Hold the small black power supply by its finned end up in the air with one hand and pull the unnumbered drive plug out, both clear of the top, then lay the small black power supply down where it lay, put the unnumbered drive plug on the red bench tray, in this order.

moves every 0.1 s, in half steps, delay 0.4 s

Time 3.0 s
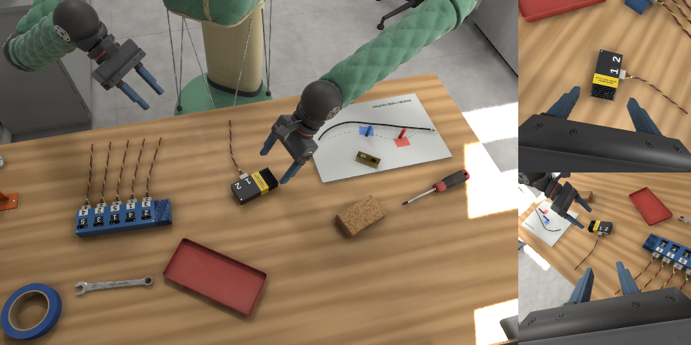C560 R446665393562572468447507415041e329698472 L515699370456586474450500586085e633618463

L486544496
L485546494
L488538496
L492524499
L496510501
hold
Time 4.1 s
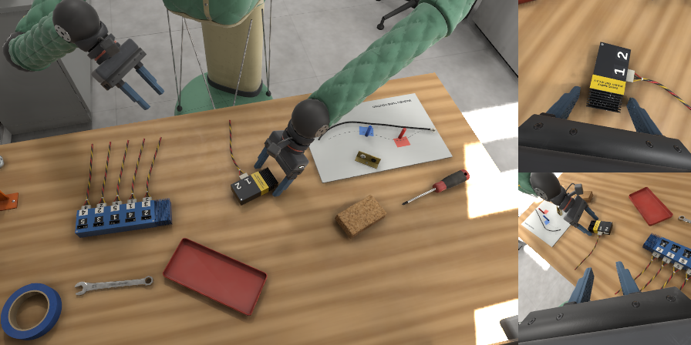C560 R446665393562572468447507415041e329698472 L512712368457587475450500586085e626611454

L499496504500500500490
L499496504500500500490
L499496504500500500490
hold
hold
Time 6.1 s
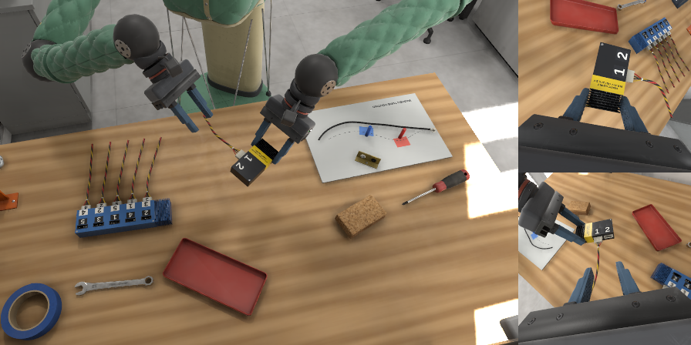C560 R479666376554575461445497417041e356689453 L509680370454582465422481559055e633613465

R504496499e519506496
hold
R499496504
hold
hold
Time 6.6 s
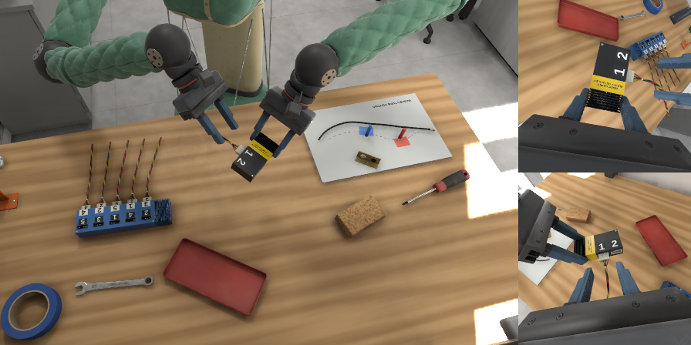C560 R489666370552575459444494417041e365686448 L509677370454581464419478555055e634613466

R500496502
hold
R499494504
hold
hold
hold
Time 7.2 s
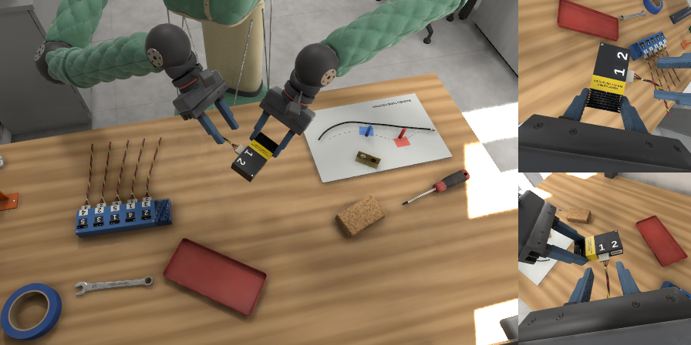C560 R490666370552575459444494417041e366686448 L509677370454581464419478555055e634613466

R507510495
R516524488
R520530485498500500500
R518524486
R513518492
R509512495
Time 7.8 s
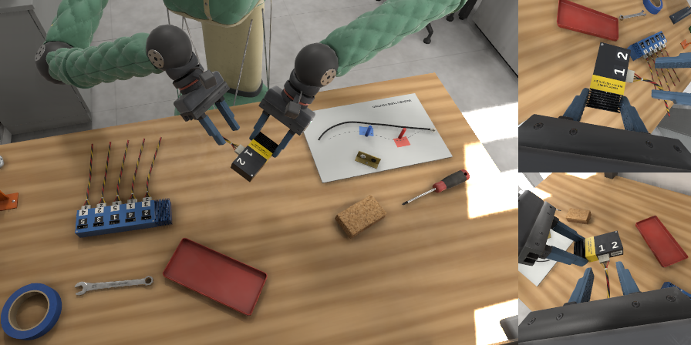C560 R491669369552575459444494417041e367687448 L509677370454581464419479555055e634613466

R502504498
R500500500
hold
R500496502500500500460
hold
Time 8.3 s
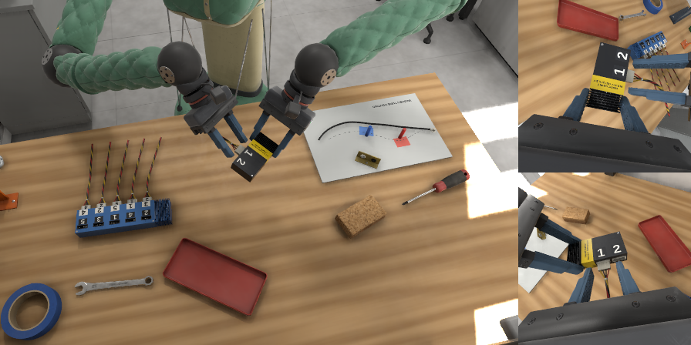C560 R495674366552575459444494417041e370689448 L509677370454581464419478555055e634613466

hold
hold
hold
hold
hold
hold
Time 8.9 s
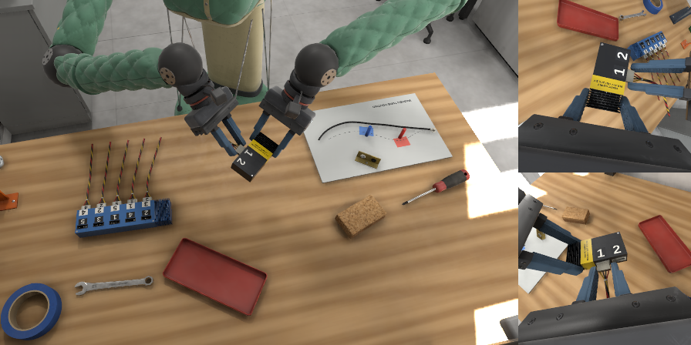C560 R495674366552575459444494417021e370689448 L509677370454581464419478555055e634613466

R493496507500502502500
R488494513500506502500
R486492514500508502500
R486492516499508504500
R484492516499506504500
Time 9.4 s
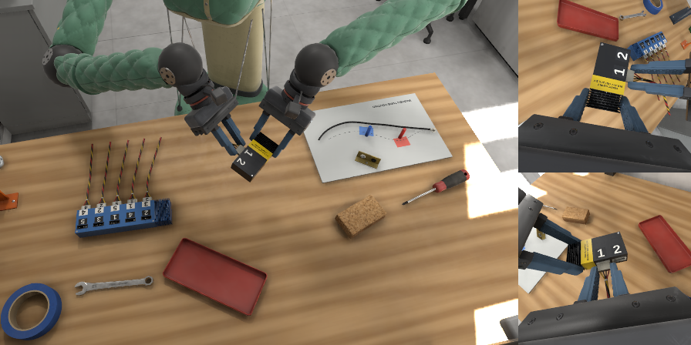C560 R495674366552575459444494417021e370689448 L509677370454581464419478555055e634613466

R482492516
R480492515502502502500
R480492515
R482490516
R479490517
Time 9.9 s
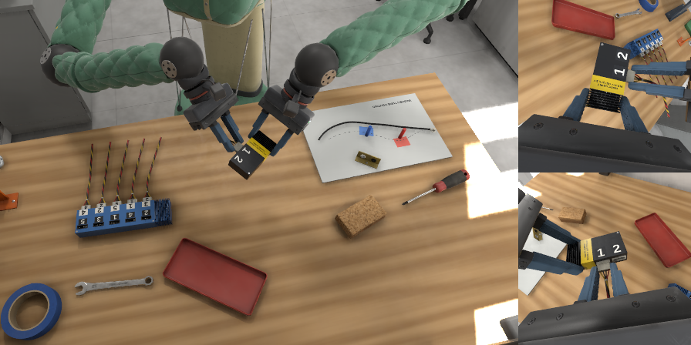C560 R493674368549575455439492421021e368689449 L508677371452580466422478558055e634614466

R475490521
R477492519
R486492512
hold
R499496504
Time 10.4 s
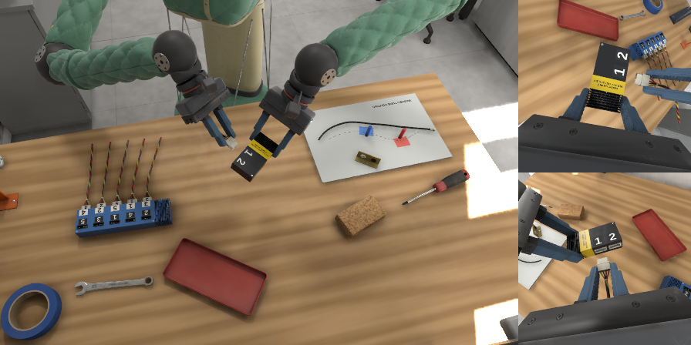C560 R488672372548576455439492421021e363688450 L509677370454581464419478555055e634613466

hold
hold
R498496502
hold
hold
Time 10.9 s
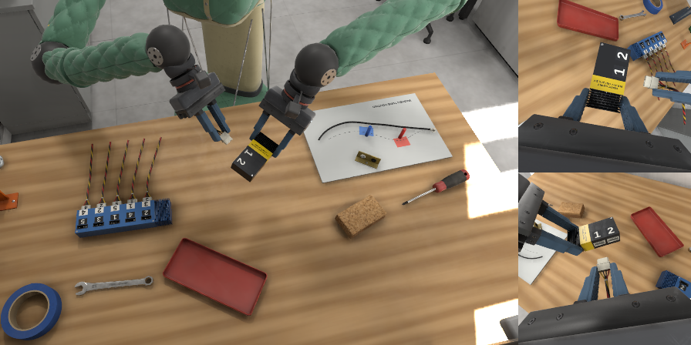C560 R486671373548576455439492421021e361689451 L509677370454581464419478555055e634613466

R497500479e517504494 L502510502496508497500
R495502451502500500500e526498489 L504528501495516493500
R492506424 L506546497493524491500
R492506410502498500500 L507554495491530489500
R489510402504498499500 L506558497490532486500
R489508400 L505560497490532485500
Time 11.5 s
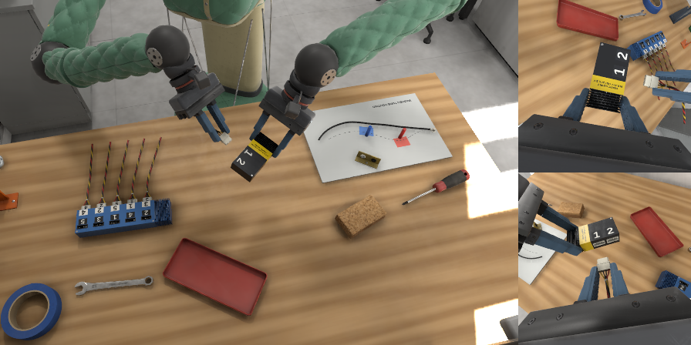C560 R485672370548576456439492421021e363689450 L509679370453581465421480558055e634614466

R489506402502498498500 L505560497490532486500
R489506402502498500500e560472478 L506562497492530487500
R489508402502500500500 L506564499493522491500e475500462
R491508402502500500500 L504562501495512495500e478502467
R489508400502498498500 L502548502e480504471
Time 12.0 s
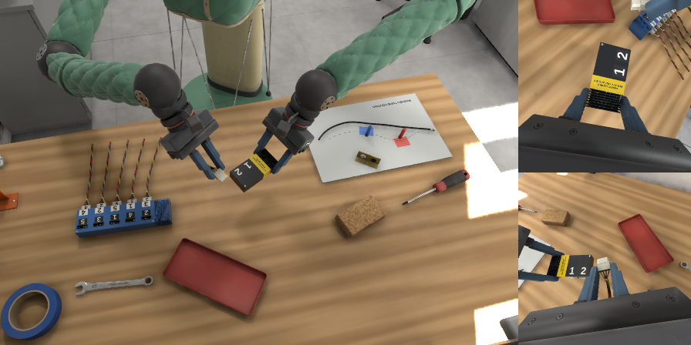C560 R484675345549577459440496420021e372681445 L511695368455584471438493579055e630612460

R491506404502498498500 L499528504500502498530e483500476
R490502422 L499508504e488498482
R493502447500500500500 L499498506500500500500e490498486
R496500471
L499496504
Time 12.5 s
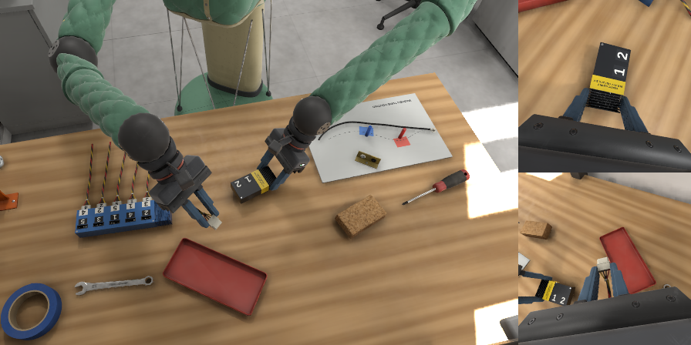C560 R482678319550578464442499418021e388671439 L512711367456586474450500586055e626612454

hold
hold
R499496504
hold
hold
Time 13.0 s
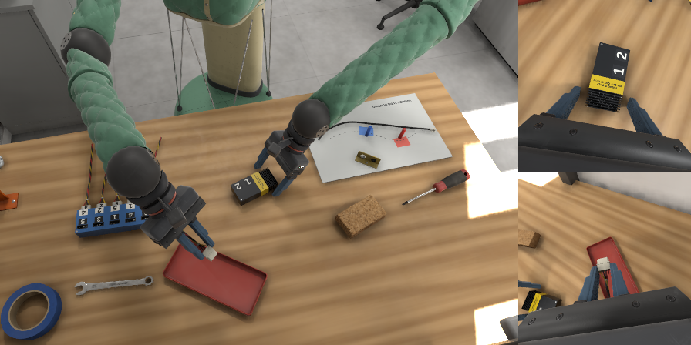C560 R481679308550579464442500418021e395666437 L512712368456586475450500587085e626612454

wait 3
R497494504
L497496504
R497494504
hold
hold
R506516501 L509470509
R515540496500498500500 L518442515
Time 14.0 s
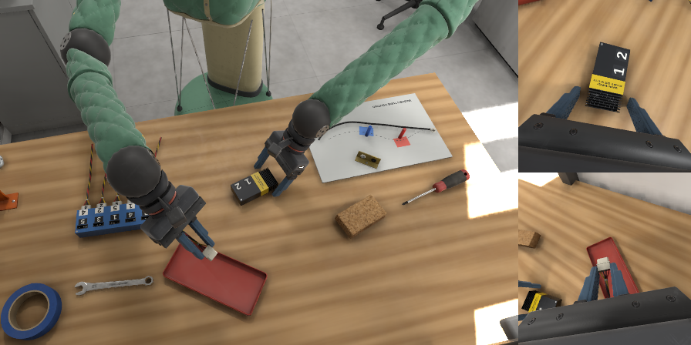C560 R481679308550579464442500418021e395666437 L511712368456586475450500587085e626612454

R525566491500496500500 L530414520
R526578485500496502500 L535402523
R528592486500496502500 L537394525e541572552
R528588486500496500500 L535398525
R524574489 L530412520
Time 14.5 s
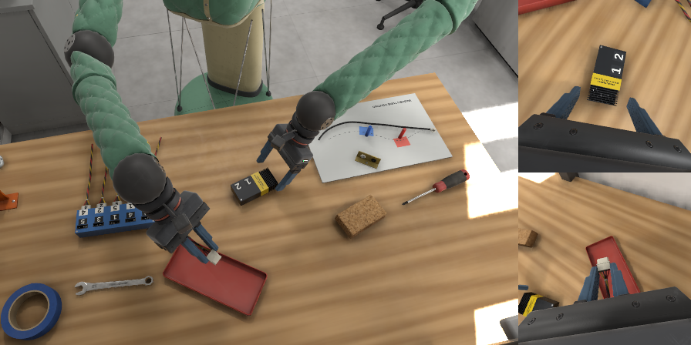C560 R483686307551579465444500417021e399668438 L515702370456586474450500587085e632617462

R517554494 L522432517
R506534499 L511464512
R503520505 L503486506
R499506504
L499496504
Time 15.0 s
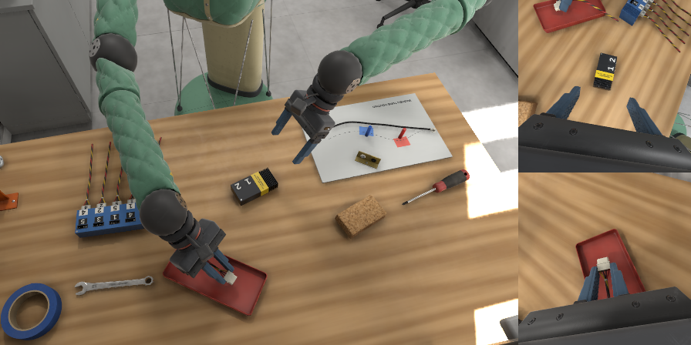C560 R490708303552579467446500416021e412670438 L523679374456586474450500587085e641638473

R499494506
hold
L501496504
R497494506500500500515
hold
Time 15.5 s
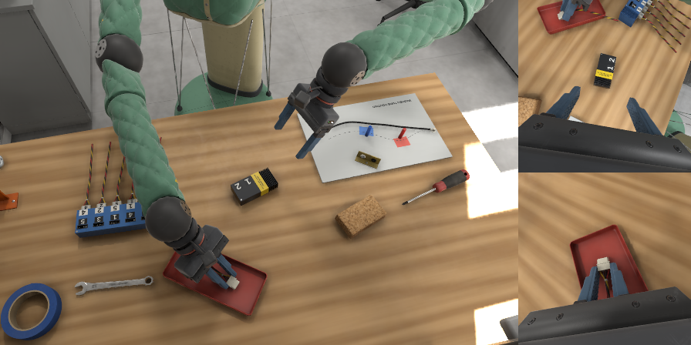C560 R491711302552579467446500416021e414671439 L523678375456586474450500586085e641639474

hold
hold
R497494508
R493480509
R486460512
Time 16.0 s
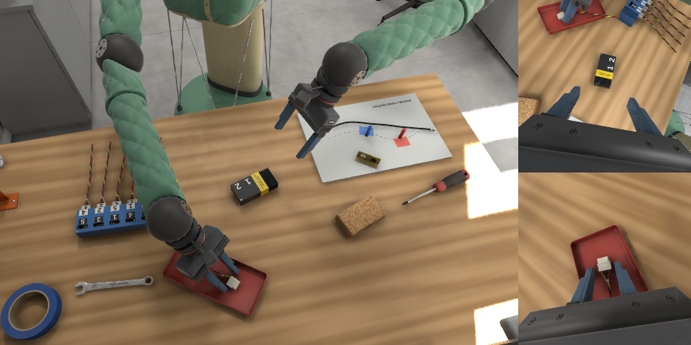C560 R491711302551579467446500416036e414671439 L524678375456586474450500587085e641639474

R478434515
R473414519
R471406522e478476495
R473404523e482472496 L499498504
R477420519e490474497 L499498504
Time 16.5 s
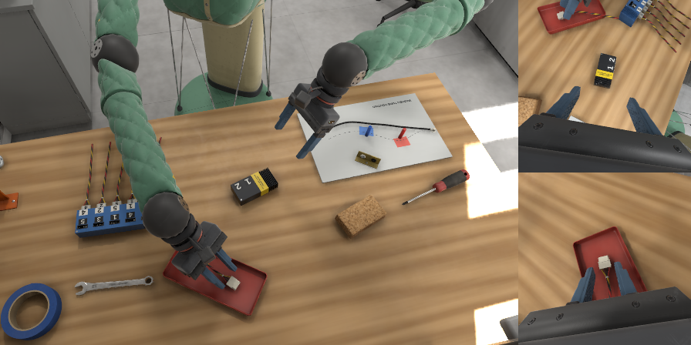C560 R489705304551579467446500416036e409671438 L524678375456586474450500587085e641640474

R482436516
R488464511
R495480505
hold
hold
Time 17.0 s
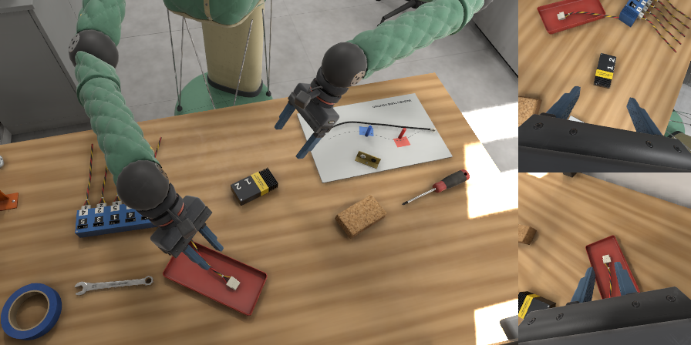C560 R483684308551579467446500416036e398667437 L524678375456586474450500587085e641640474

hold
hold
hold
hold
hold
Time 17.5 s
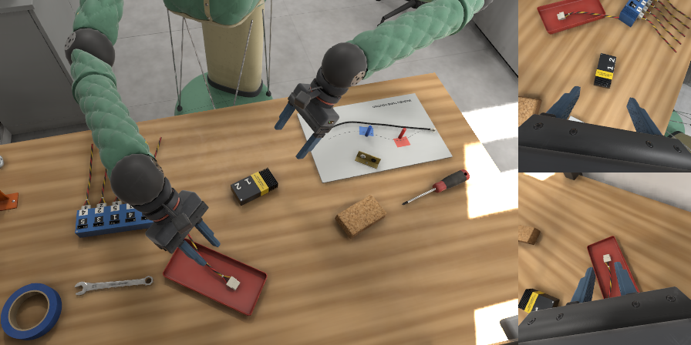C560 R482682308551579467446500416036e397666437 L523678375456586475450500587085e641639474

hold
hold
hold
hold
hold
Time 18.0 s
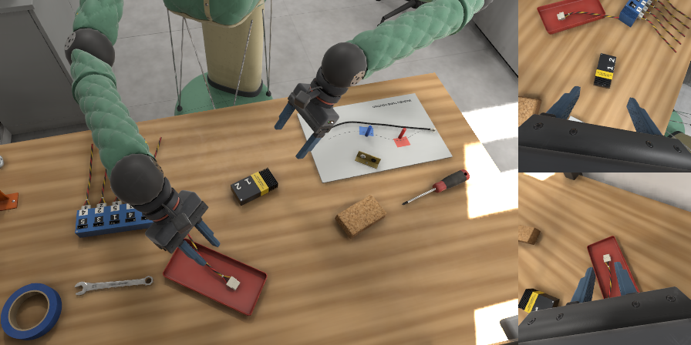C560 R482682308552579467446500416036e397666437 L523678375456586474450500587085e641639474

done
